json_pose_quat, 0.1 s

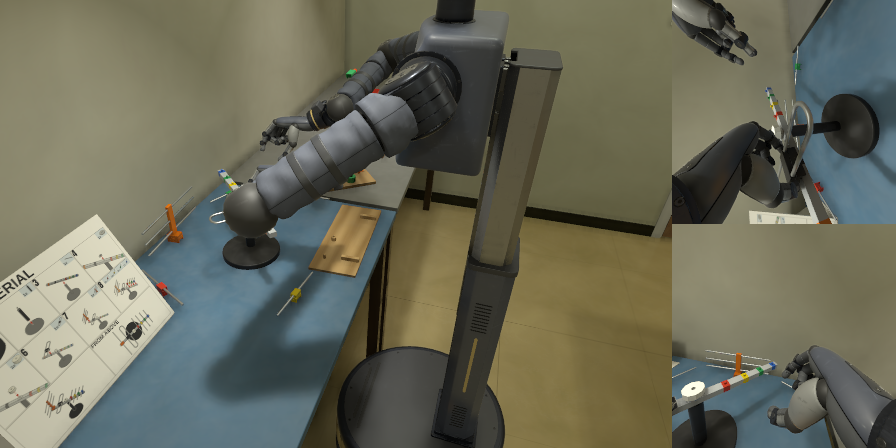R 504 -93 237, 37 44 -82, 93 -17 33, 29, tips 15 17 124, 15 77 125, 6 44 75, -10 40 66, -22 39 60. L 457 104 184, 48 54 -70, -76 65 -1, 26, tips 15 -19 124, 15 -77 125, 6 -44 72, -10 -40 65, -21 -39 58. Camera -51 993 792, 27 -79 -55, -95 -32 0
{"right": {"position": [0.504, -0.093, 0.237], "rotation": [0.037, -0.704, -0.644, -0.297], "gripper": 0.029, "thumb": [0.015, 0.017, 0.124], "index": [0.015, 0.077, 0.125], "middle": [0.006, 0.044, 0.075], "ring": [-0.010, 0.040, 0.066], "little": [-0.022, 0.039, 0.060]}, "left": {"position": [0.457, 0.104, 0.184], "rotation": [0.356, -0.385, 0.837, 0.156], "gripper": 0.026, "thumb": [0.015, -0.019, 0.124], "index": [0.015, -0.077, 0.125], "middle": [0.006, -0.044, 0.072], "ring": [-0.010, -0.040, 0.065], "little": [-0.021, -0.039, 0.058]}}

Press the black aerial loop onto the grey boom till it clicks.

{"right": {"thumb": [0.015, 0.016, 0.124], "little": [-0.021, 0.039, 0.059]}, "left": {"position": [0.458, 0.104, 0.186], "gripper": 0.010, "thumb": [0.016, -0.038, 0.120], "index": [0.017, -0.060, 0.122], "middle": [0.006, -0.044, 0.069], "ring": [-0.010, -0.040, 0.062], "little": [-0.021, -0.040, 0.056]}}
